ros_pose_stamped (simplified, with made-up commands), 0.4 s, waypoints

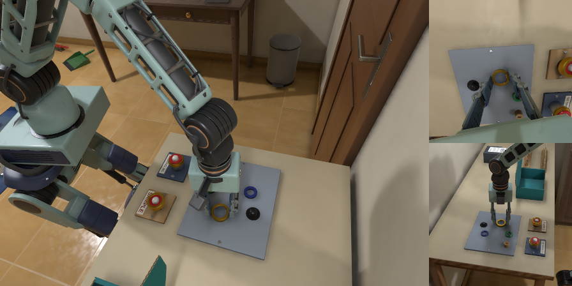R 509 -204 26, 0 -1 -100, -100 2 0, 44. Camera 563 -501 600, -11 66 -74, 99 9 -7
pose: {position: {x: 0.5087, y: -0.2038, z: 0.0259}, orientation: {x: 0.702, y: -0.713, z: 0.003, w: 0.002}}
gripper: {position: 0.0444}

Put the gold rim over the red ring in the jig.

pose: {position: {x: 0.5025, y: -0.1985, z: 0.0735}, orientation: {x: 0.702, y: -0.713, z: 0.003, w: 0.001}}
gripper: {position: 0.0388}
